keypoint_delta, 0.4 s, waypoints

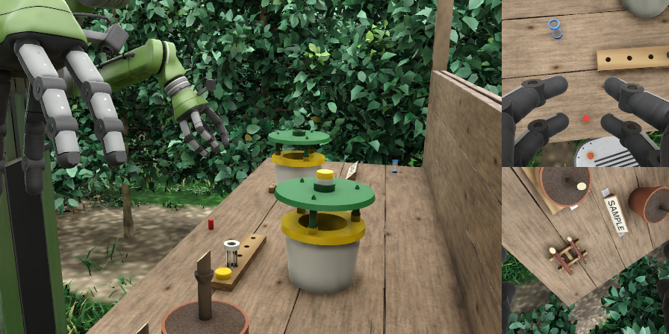R -168 101 390, 16 93 -34, 71 -35 -61, 126, tips 18 -74 147, 18 74 147, -18 74 147, -18 -74 147. L -87 240 1143, 53 82 -22, -38 0 -92, 29, tips 19 23 147, 18 -23 147, -18 -22 146, -18 22 147. Base. Camera 453, 0 25 97, 100 0 0

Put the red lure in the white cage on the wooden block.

R500500501500500499500499499i500500500m500500500 L500643500497500495501499503t500500500i500500500m500500500r500500500
